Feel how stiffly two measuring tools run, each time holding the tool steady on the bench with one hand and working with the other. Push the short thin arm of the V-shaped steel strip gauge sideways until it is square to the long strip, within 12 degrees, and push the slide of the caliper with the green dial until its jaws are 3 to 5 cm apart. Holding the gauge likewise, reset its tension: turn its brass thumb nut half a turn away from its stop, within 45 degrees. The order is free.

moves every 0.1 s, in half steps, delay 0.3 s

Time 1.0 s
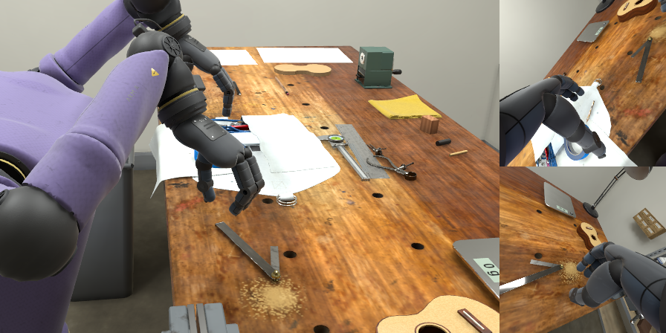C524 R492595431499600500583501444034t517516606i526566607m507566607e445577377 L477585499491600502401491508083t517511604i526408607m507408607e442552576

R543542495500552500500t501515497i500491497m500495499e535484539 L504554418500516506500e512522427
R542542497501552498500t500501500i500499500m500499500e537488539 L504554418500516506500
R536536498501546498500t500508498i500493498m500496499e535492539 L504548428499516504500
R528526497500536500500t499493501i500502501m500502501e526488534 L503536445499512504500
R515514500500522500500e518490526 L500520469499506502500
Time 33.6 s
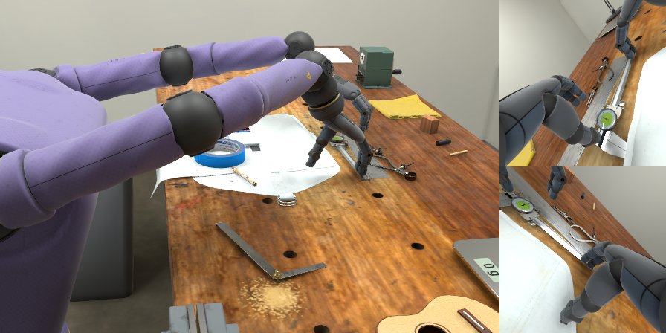C524 R542617515485599497597515516083t517489604i526591607m507591607e477575455 L553614563520598490414522546057t517496606i526423607m507423607e455591595

hold
Ri500502500m500502500
hold
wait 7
Rm500502499
Ri500502499
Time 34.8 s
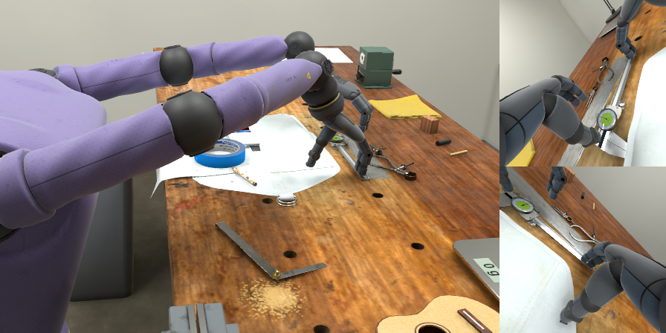C524 R542617515485599497597515516083t517489604i526592607m507592607e477575455 L553614563520598490414522546057t517496606i526423607m507423607e455591595

hold
Ri500503500m500503500
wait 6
Ri500501499m500501499
hold
hold
Ri500501500m500501500
hold
R495510496 L498498499
L500498500
L501502498
Ri500500501m500500501 L499508498
R496510499 L496510499
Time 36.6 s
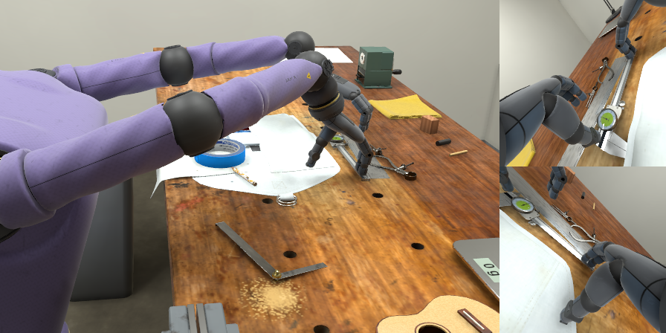C524 R542617515485599497597515516083t517489604i526593606m507593606e477575454 L553614563520598490414522546057t517496606i526423607m507423607e455591595

L496510501
L496510499
L499510498
L496498499
hold
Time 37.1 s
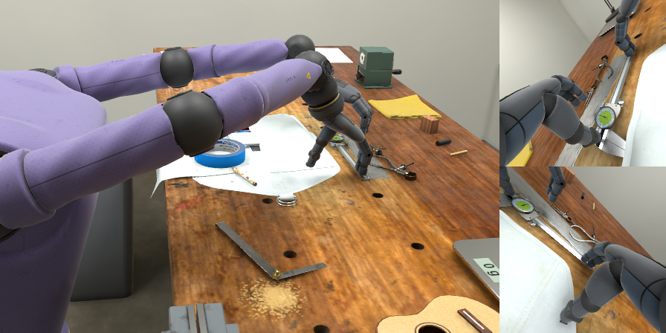C524 R542617515485599497597515516083t517489604i526592607m507592607e477575454 L554615563520598490414522546057t517496606i526423607m507423607e455592595

Ri500499500 L498498499
Rm500499500
hold
hold
hold
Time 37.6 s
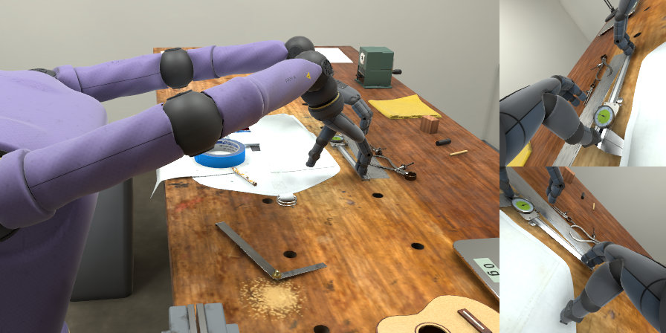C524 R542617515485599497598515516083t517489604i526592607m507592607e477575454 L554616563519598490414522546057t517496606i526423607m507423607e455593595

L497496497
L499496489t499500499
L502496480
L504496472
L503496468t501499500
L504496464
L504498464t503498501
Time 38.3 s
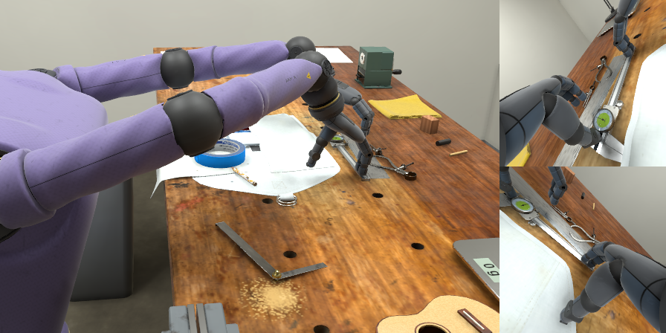C524 R542617516485599497598515516083t517489604i526592607m507592607e477575454 L554616561519598490414522546058t516497605i526423607m507423607e456593594

L503498468
L501498475
L498498485t503497501
L497494495
L496474501
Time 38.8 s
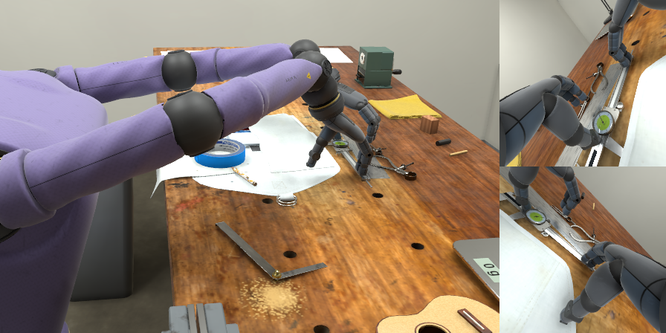C524 R542617515485599497598515516083t517489604i526592607m507592607e477575454 L556616553520598490414522546059t515498605i526423607m507423607e458592588

L495454505t503497500
L495456505t501499500
L495474503t499501500
L498488501
hold
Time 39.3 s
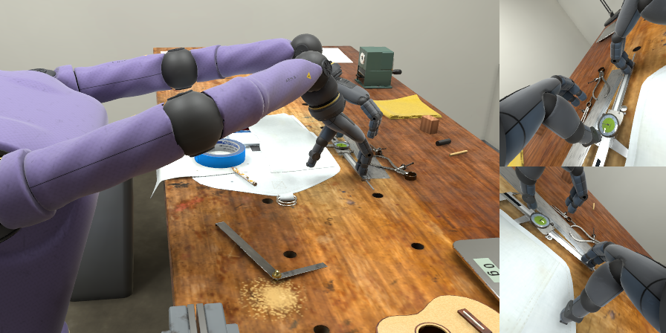C524 R542617515485599497598515516083t517489604i526592607m507592607e477575454 L556611552520597490414522546056t518495606i526423607m507423607e458590585

hold
L494498498
hold
hold
hold
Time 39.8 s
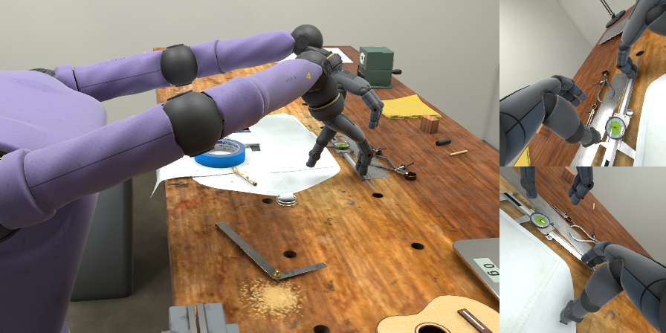C524 R542617515485599497597515516083t517489604i526592607m507592607e477575454 L556608552520598490414522546057t517496606i526423607m507423607e458588583

hold
hold
L498500501
hold
Ri500499500
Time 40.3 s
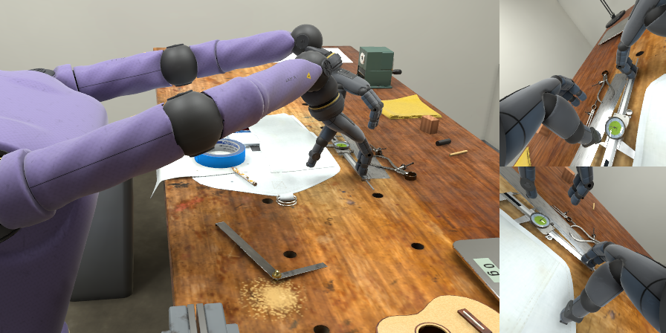C524 R542617515485599497597515516083t517489604i526592607m507592607e477575454 L556608552520598490414522546057t517496606i526423607m507423607e458588584

hold
Rm500499500
hold
hold
hold
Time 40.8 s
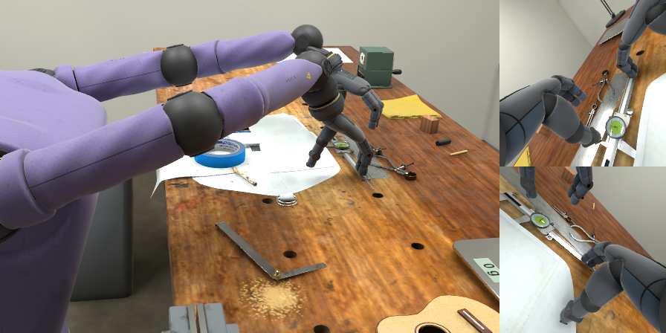C524 R542617515485599497597515516083t517489604i526592606m507592606e477575454 L556608552520598490414522546057t517496606i526423607m507423607e458588583

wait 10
Ri500499501m500500501
hold
hold
Ri500499501m500499501
hold
hold
R494512498
hold
Ri500499500
Rm500499500
R494504498 L494484498t500513499i500487500m500487500
R494490498 L490458499t500515498i500485500m500485500
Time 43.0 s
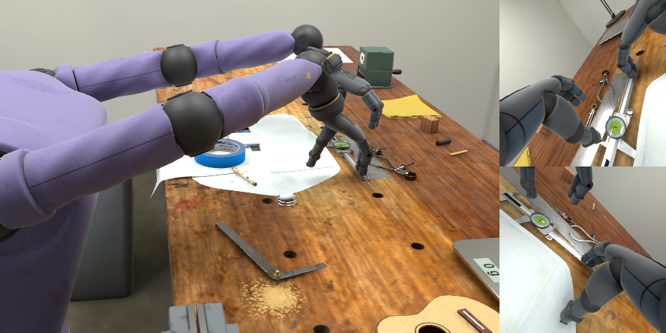C524 R542617515485599498598515516083t517489604i526592607m507592607e477575454 L556608552520598490414522546057t517496606i526423607m507423607e458588583

R493474496 L479442502
R490456493 L463444506
R476450483i500501499m500501499 L451452511e476482556
R461448470 L444460513i500499500m500499500e472480561
R452450457i500501500m500501500 L445464511
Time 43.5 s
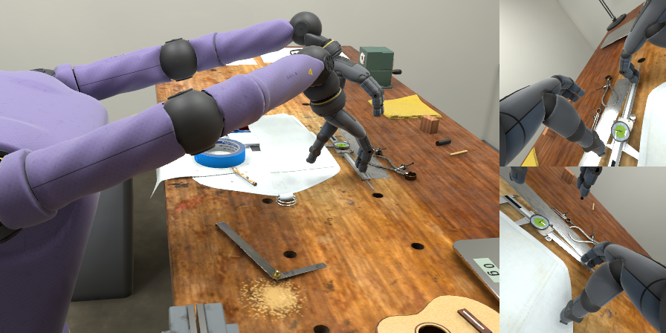C524 R542614515483599497597517516083t517489604i526591607m507591607e477575455 L554600553519598490414522546083t517510605i526410607m507410607e458584583

R445452451 L445468509
R450462457 L452474509
R461470468e488480461 L462480508
R474480480e491488479 L476486506
Re497496495 L487492503
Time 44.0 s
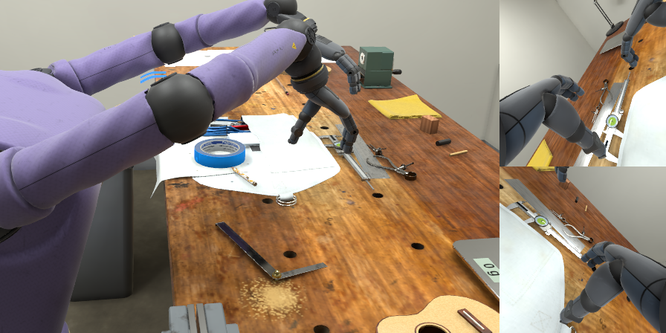C524 R531601506483599497597517516083t517489604i526592607m507592607e474566442 L541590556520597490414522546083t517511604i526408607m507408607e450579600

hold
hold
hold
hold
hold
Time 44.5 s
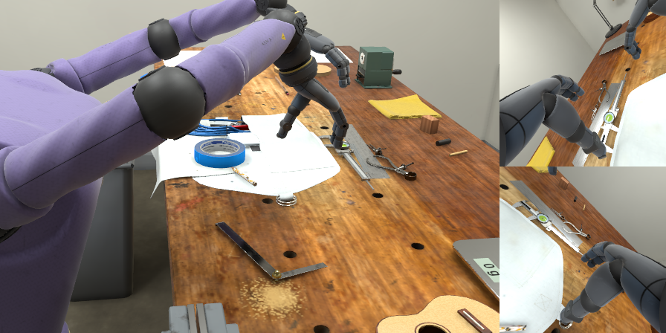C524 R527598503483598497597517516083t517489604i526592607m507592607e472562435 L536588557520598490414522546083t517511604i526408607m507408607e447578604

R498498499 L499496498
hold
hold
hold
hold
hold
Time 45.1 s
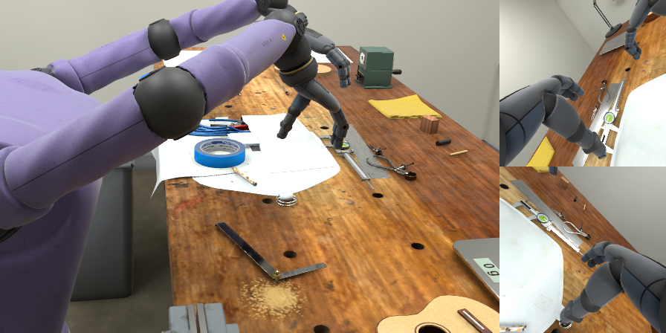C524 R527598503483598497597518516083t517489604i526592607m507592607e472562436 L537588557520598490414522546083t517511604i526408607m507408607e447578604

hold
hold
hold
hold
hold
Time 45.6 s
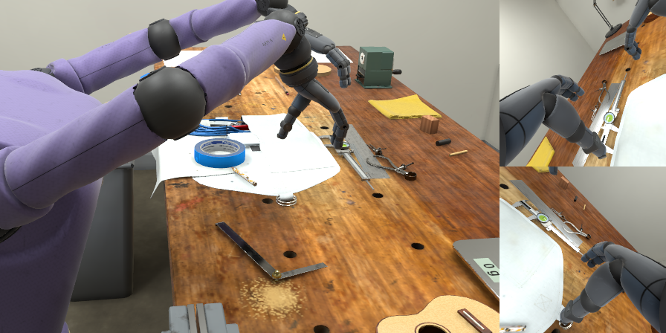C524 R527599503483598497597518516083t517489604i526592607m507592607e472562436 L537588557520598490414522546083t517511604i526408607m507408607e447578604

hold
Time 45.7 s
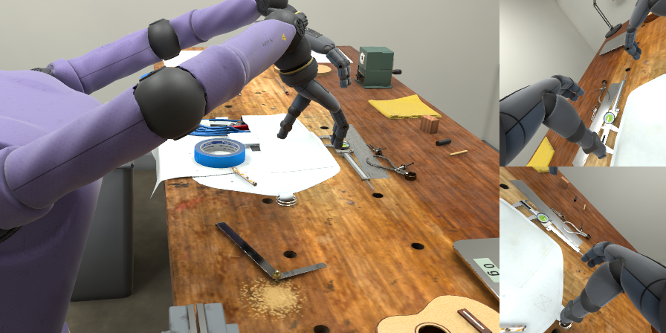C524 R527599503483598497597518516083t517489604i526592607m507592607e472562436 L537588557520598490414522546083t517511604i526408607m507408607e447578604

hold
hold
hold
hold
hold
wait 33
done
